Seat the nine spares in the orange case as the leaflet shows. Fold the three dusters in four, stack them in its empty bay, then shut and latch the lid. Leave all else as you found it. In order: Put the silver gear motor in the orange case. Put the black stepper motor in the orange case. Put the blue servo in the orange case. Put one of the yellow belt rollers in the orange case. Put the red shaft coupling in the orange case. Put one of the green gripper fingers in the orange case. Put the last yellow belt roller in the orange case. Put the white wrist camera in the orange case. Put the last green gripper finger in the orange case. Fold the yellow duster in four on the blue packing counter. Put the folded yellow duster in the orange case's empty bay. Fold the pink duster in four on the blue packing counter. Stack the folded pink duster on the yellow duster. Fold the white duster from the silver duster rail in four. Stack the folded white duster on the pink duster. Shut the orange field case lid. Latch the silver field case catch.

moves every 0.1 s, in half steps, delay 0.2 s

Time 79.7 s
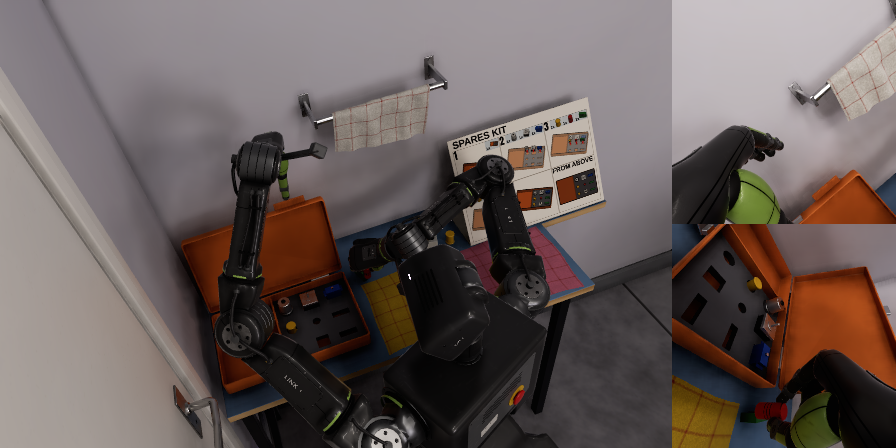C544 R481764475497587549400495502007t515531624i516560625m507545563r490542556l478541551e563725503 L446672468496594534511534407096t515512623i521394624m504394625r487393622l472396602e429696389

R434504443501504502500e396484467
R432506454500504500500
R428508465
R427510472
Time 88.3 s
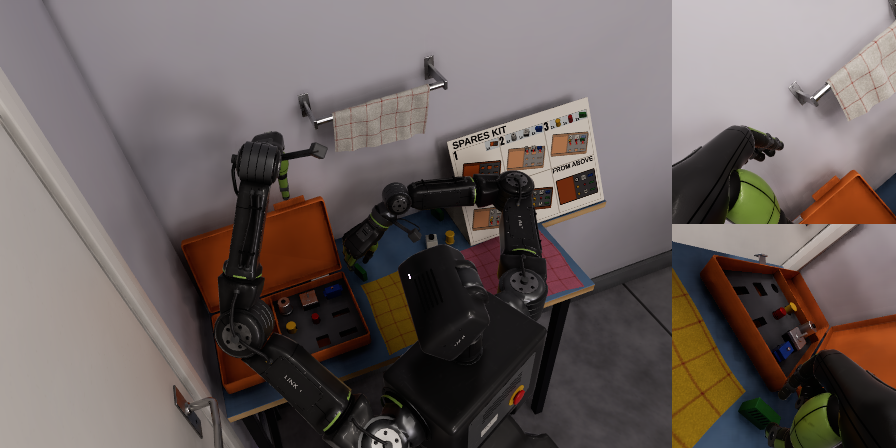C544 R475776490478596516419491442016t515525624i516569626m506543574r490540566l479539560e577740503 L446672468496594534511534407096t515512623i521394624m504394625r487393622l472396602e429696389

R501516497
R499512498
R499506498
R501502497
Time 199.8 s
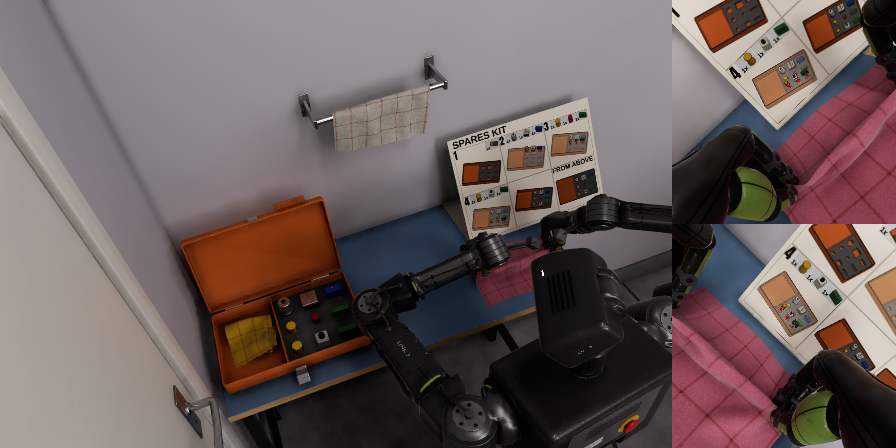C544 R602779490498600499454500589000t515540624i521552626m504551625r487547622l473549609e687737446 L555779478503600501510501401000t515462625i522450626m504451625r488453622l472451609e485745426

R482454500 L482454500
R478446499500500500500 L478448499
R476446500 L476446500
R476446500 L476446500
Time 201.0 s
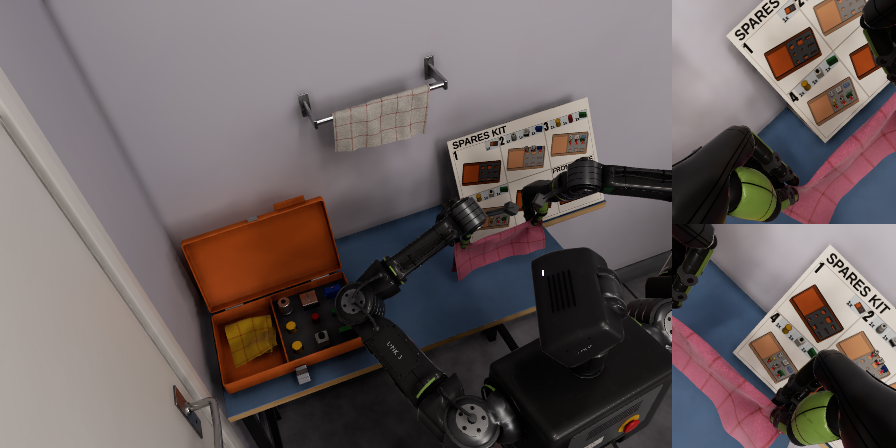C544 R586752491498600498454500589000t515540624i521552626m504551625r487547622l473549609e673718457 L539752479503600501510501401000t515462625i522450626m504451625r488453622l472451609e477732420

R424498502501500502500 L425496504
R424498502 L425498504e461506463
R425498504 L424498502
R424496502 L424498502
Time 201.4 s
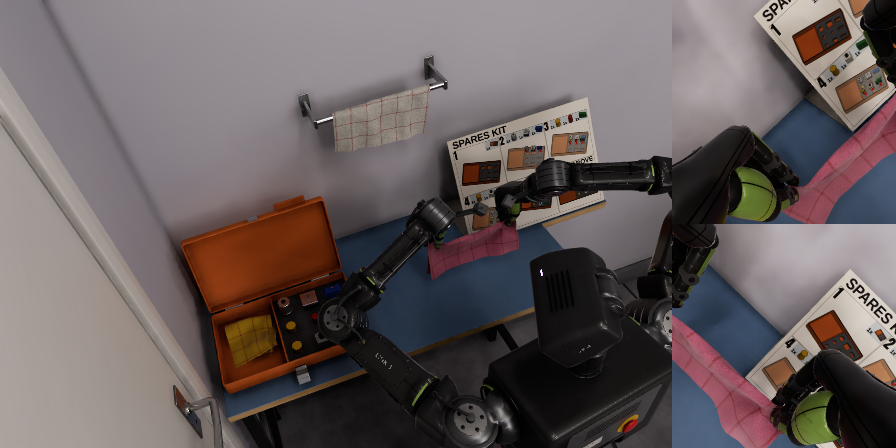C544 R570751492498600498454500589000t515540624i521552626m504551625r487547622l473549609e659711464 L523751480503600501510501401000t515462625i522450626m504451625r488453622l472451609e468734413

R424498502 L425498504
R425498504e426482512 L423498505
R425498504 L423496505
R427496503 L425496504
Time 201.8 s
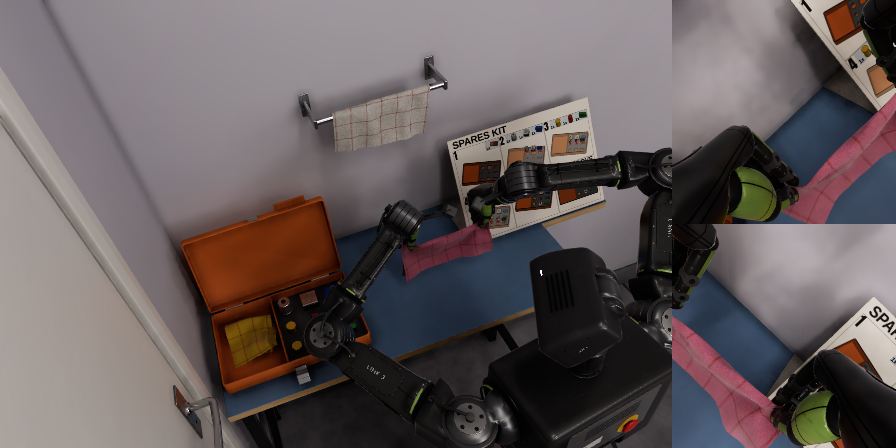C544 R553751493498600498454500589000t515540624i521552626m504551625r487547622l473549609e643706469 L507751481504600501510501400000t515462625i522450626m504451625r488453622l472451609e460736405

R428498503 L429498504501500502500
R442498503 L442498503
R459498502 L459496502
R480498500 L480496500
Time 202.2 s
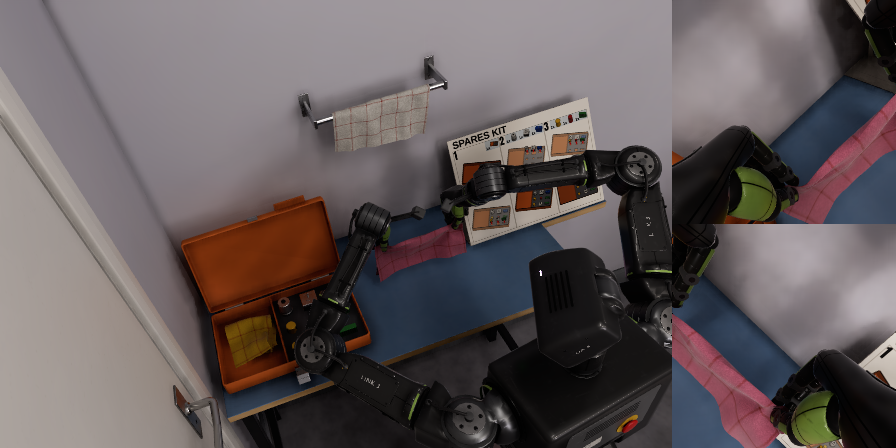C544 R537751494498600498454500589000t515540624i521552626m504551625r487547622l473549609e627704470 L490751482504600501510501400000t515462625i522450626m504451625r488453622l472451609e456738399

hold
hold
R504498498
hold
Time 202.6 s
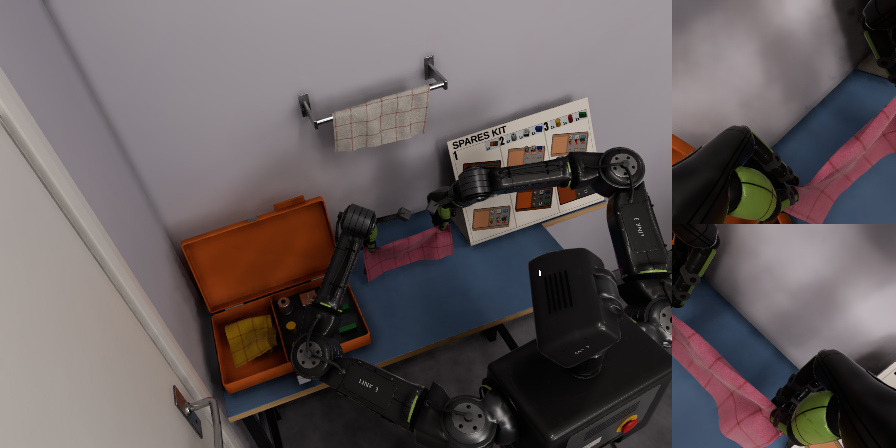C544 R531751494498600499454500589000t515540624i521552626m504551625r487547622l473549609e621704471 L484751483503600501510501400000t515462625i522450626m504451625r488453622l472451609e455738397

hold
R504498500 L504498498
L506498499
hold
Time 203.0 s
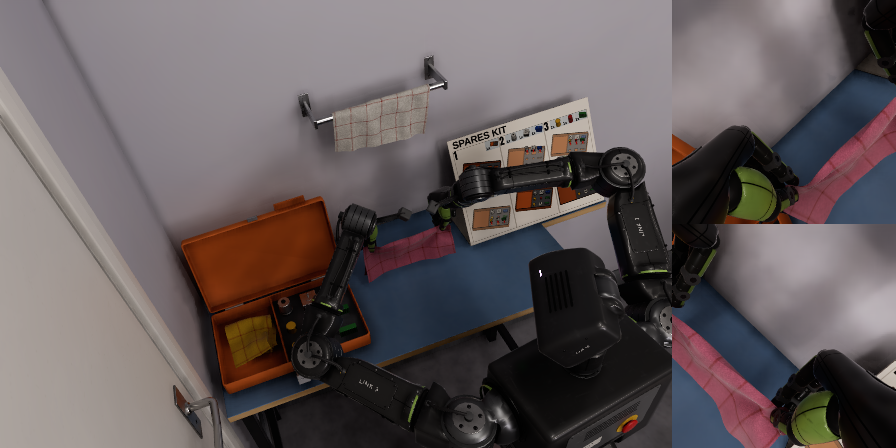C544 R531751494497600499454500589000t515540624i521552626m504551625r487547622l473549609e621704471 L484751483503600501510501400000t515462625i522450626m504451625r488453622l472451609e455738397

hold
hold
hold
hold
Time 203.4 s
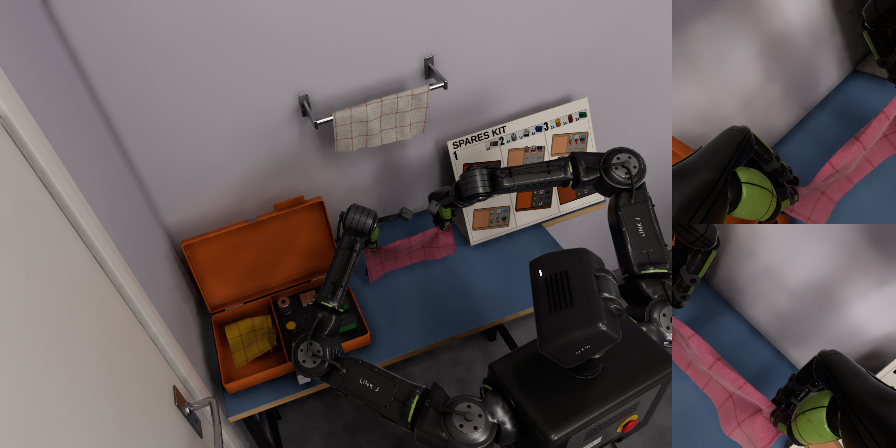C544 R532751495497600499454500589000t515540624i521552626m504551625r487547622l473549609e621704471 L485751483503600501510501400000t515462625i522450626m504451625r488453622l472451609e455738397

hold
hold
hold
hold
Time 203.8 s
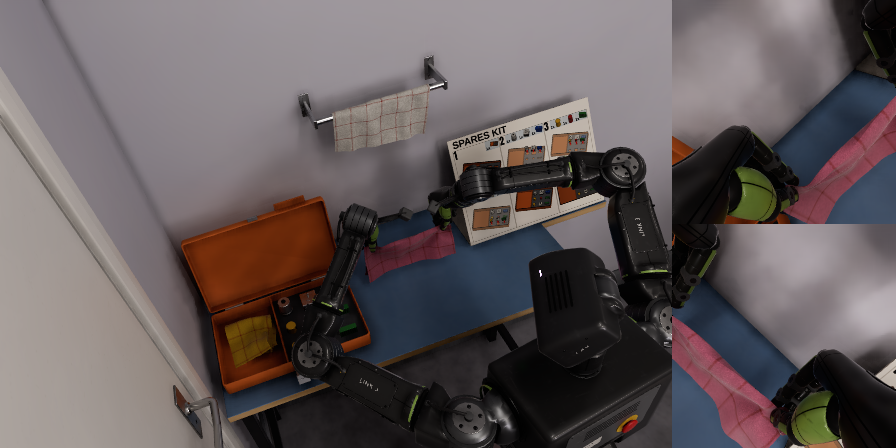C544 R532751495497600499454500589000t515540624i521552626m504551625r487547622l473549609e621704471 L485751483503600502510501400000t515462625i522450626m504451625r488453622l472451609e455738397

hold
R504506498 L501506497
R504516498 L502516495
R504528498e502506504 L501528493502500499500
R503536496503498501500e502506504 L500536491
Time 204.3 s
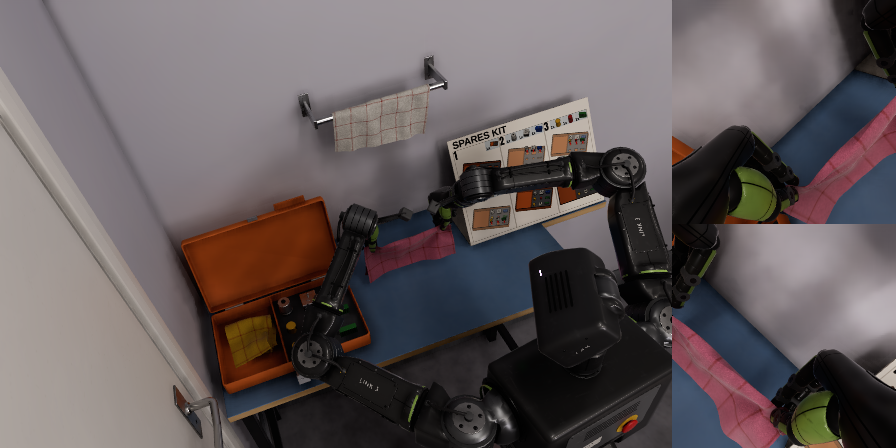C544 R532752495497600499454500589000t515540624i521552626m504551625r487547622l473549609e622705471 L485752483503600502510501400000t515462625i522450626m504451625r488453622l472451609e455738397

R505538496 L501540488503500501500
R505536491503500501500 L503536488
R507530481503500501500 L508528479503500501500e486510474
R511522471505500502500e504506503 L510520469505500502500e484508470
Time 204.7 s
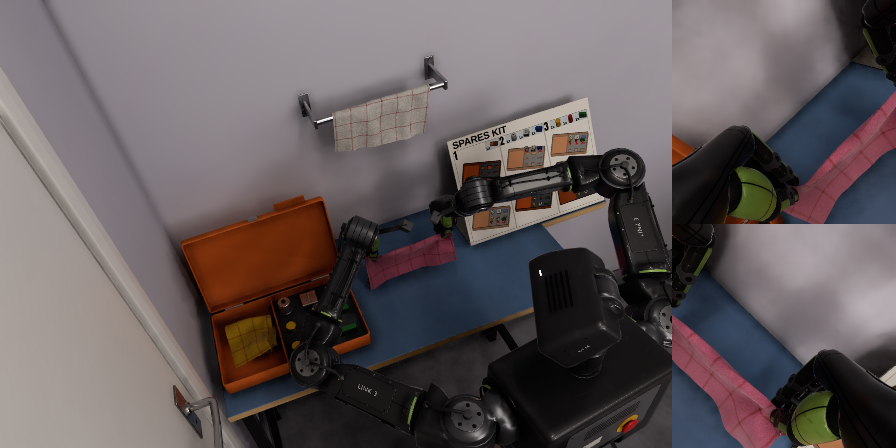C544 R532759494497600500453499588000t515540624i521552626m504551625r487547622l473549609e622706472 L485759481503600503510503401000t515462625i522450626m504451625r488453622l472451609e453743394

R514516463505500502500e508496498 L513516461505500502500
R513514461505500502500 L515512460507500501500
R513516461505500502500 L513516461507500501500
R514516463505500502500 L511516462505500502500
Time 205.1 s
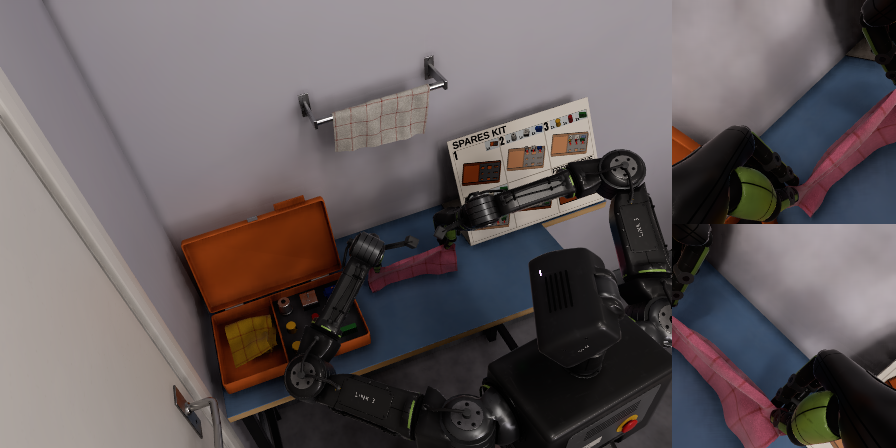C544 R534764490496600503454496588000t515540624i521552626m504551625r487547622l473549609e623707472 L486764477502600506510505401000t515462625i522450626m504451625r488453622l472451609e450745388

R514518463505500502500 L513518461505500502500
R512520464505500502500 L513518461505500502500
R511520462507500501500 L513520461505500502500
R513520461507500501500e488494499 L512520464505500502500
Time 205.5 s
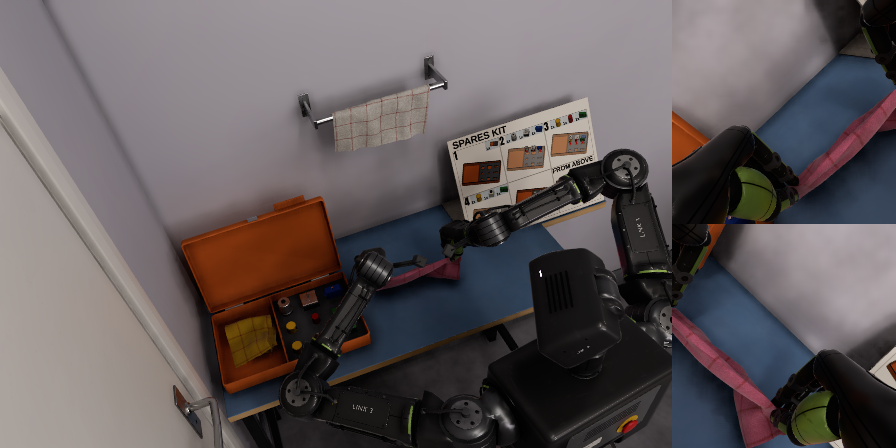C544 R536768482495600507454492588000t515540624i521552626m504551625r487547622l473549609e624707472 L489768469501599510510510401000t515462625i522450626m504451625r488453622l472451609e447748380

R512520464505500502500e488496499 L512520464507500501500
R513520465506500504500e487500500 L513522465507500501500
R511526466508500503500 L511526466505500502500
R512528468508500503500 L512528468505502502500
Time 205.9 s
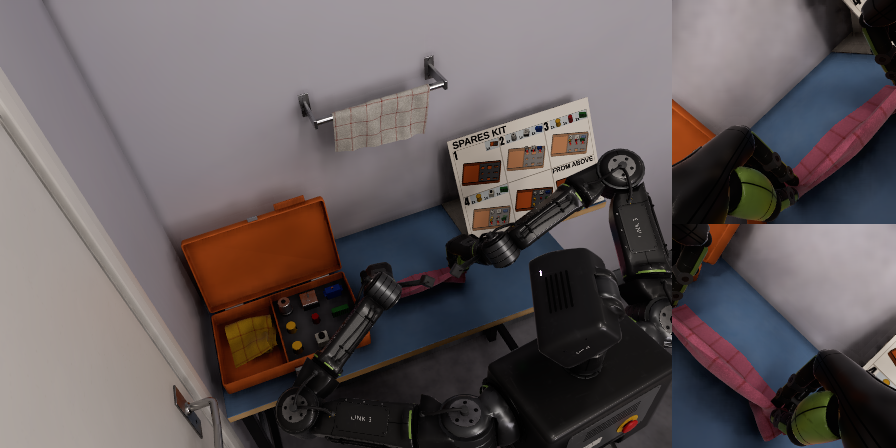C544 R538774474493599512454486588000t515540624i521552626m504551625r487547622l473549609e622707472 L491774460499599516510516402000t515462625i522450626m504451625r488453622l472451609e445751373

R510528469507500501500 L511530471507502501500
R510526469507500501500 L510530473508500503500
R508522474505500502500 L509524476508500503500
R508516483504500503500 L508516483
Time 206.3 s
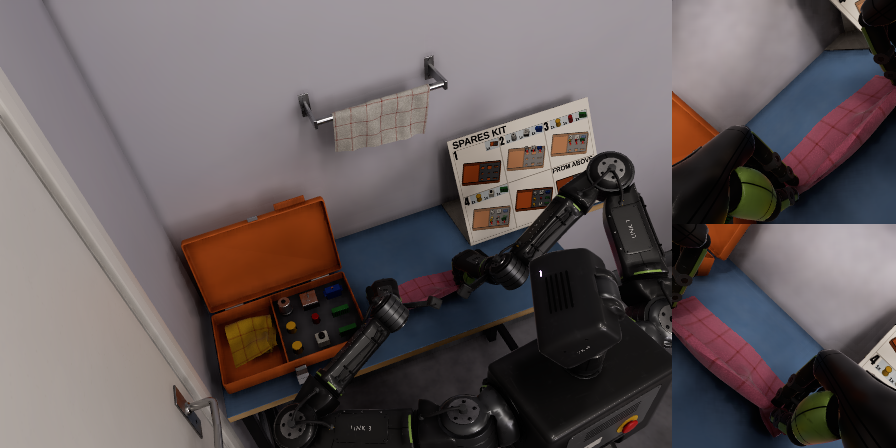C544 R540780468492598518454480587000t515540624i521552626m504551625r487547622l473549609e617708473 L493780453498598521509521403000t515462625i522450626m504451625r488453622l472451609e444754365

R505508491 L505508491
L503502496500500500500
hold
hold
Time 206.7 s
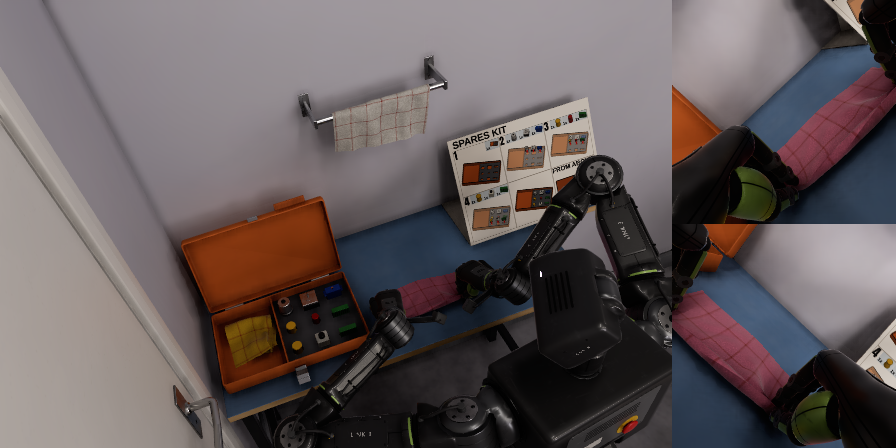C544 R541784464490597521455477586000t515540624i521552626m504551625r487547622l473549609e613710473 L494784450497597524509525404000t515462625i522450626m504451625r488453622l472451609e444756361

hold
hold
R503498501
hold
R503500501
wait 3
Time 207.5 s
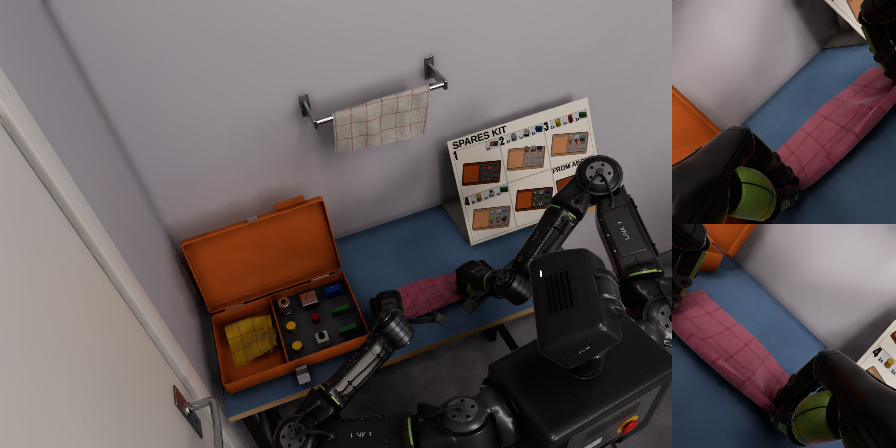C544 R541784464490597521455477586000t515540624i521552626m504551625r487547622l473549609e613710473 L494784450497597524509525404000t515462625i522450626m504451625r488453622l472451609e444756361

R503496496t501512496i499492497m500498499r500502500l499502500 L505496496t501485495i498508497m500501499r500498500l500498500
R504496494t500500499i500503500m500507500r499511501l498510501 Lt501497498i499496500m500492500r500493500l499492501
Rt500487500i500514500m500517501r499520501l498517501 L503496496t500511500i500485501m500479502r500483500l499480501
Rt500482500i500517499m500514500r500521500l500520500 Lt501516500i499481500m500484501r500482500l500479500
Rt500484501i500515499m500512500l501513499 Lt500516500i500483498m500489499l501488499
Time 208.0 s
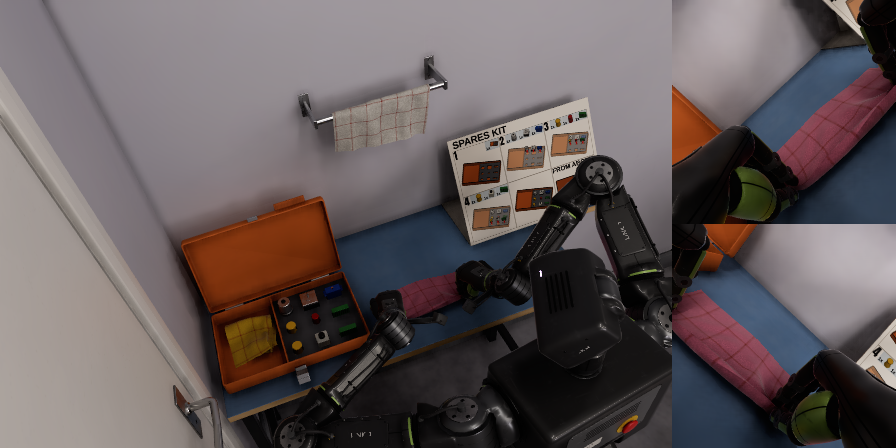C544 R542784464490597521455477586000t515540624i521553626m504552625r487548622l472550609e613710473 L494784450497597524509525404000t515462625i522450626m504451625r488452622l472450609e444755361

Rl501507499 Lt500508500i500490499m500494499r500491500l502493499
Rm500504500l501503499
hold
Ll500499500
